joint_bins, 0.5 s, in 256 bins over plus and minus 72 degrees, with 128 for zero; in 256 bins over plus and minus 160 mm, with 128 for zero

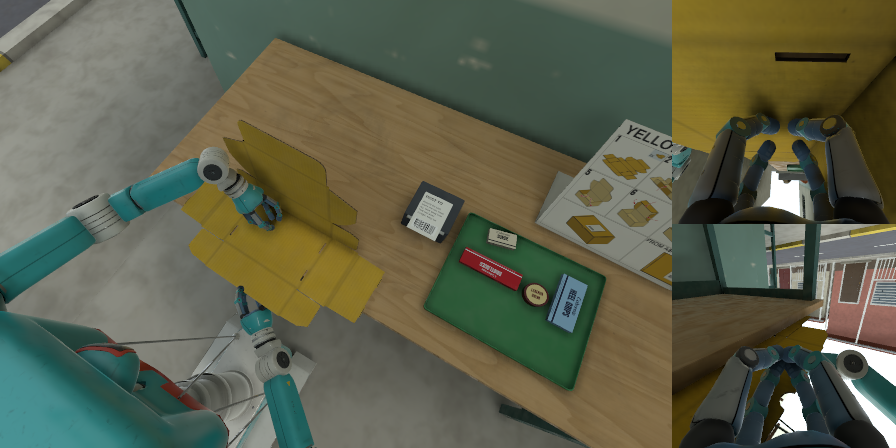R joints 3 26 -50 105 -16 5 -12, 354 -4 759, 58 82 -1, -56 41 73, 4, tips 0 -9 123, 6 0 124, 0 9 124, -6 0 123. L joints 59 19 -39 65 77 -79 -98, 539 20 818, -5 -57 -82, 73 54 -42, 23, tips 0 15 120, 15 0 121, 0 -22 123, -21 0 124. Torso joints 389. Base. Camera 337 -332 1632, 32 22 -92, 49 -87 -4

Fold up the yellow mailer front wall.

131 133 124 142 135 109 135 0 128 128 128 128 128 128 128 128 128 128 128 128 128 128 128 128 128 128 128 107 128 133 128 134 128 128 128 128 128 128 128 128 128 128 128 128
